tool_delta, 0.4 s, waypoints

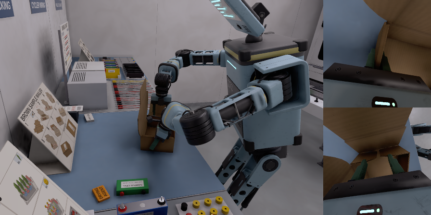R 22 558 1169, -1 100 1, 100 1 -5, 60. L -11 619 937, -42 91 2, 5 0 100, 13. Base. Camera 647, 2 40 92, 100 -5 0

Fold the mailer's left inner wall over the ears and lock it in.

R501501509499500500501 L495505512500501500496 B500500500
